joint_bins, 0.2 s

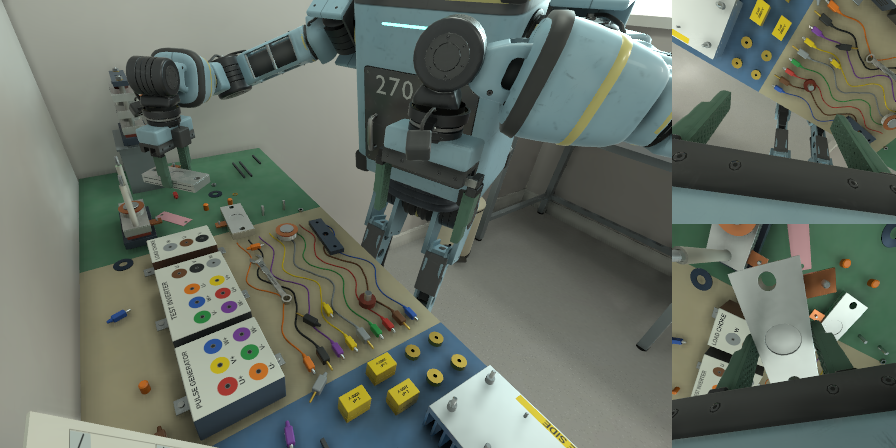R joints 57 52 -42 99 66 -103 101, 459 -364 166, 1 0 -100, -93 -36 -1, 56. L joints 95 44 -78 117 -90 99 -107, 393 180 268, 0 0 -100, 0 -100 0, 110. Torso joints 506. Base. Camera 791 340 529, -66 -50 -56, -63 78 4

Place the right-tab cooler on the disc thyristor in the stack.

131 129 134 117 128 125 144 106 128 128 128 128 128 128 128 255 128 128 128 128
